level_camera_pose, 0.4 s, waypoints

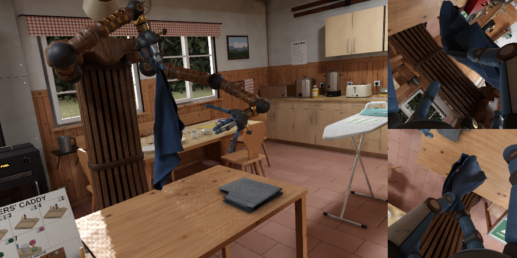R -177 -51 1460, 25 95 17, -92 29 -27, 0, tips 0 -6 181, 116 0 177, 0 12 183, -116 0 177. L 97 323 1522, -92 38 -4, 3 -3 -100, 79, tips 0 49 179, 143 0 160, 0 -50 179, -146 0 157. Base. Camera 1481, -2 20 98, 100 10 0
R456487615525595517408529473000t500500500i500500500m500500500r500500500 L524581631408538496503497400079t500500500i500500500m500500500r500500500 B500500500

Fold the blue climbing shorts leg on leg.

R456488619525595517411529464000t500538472m500447454 L521576628408539507492500400079i504500496r500500501
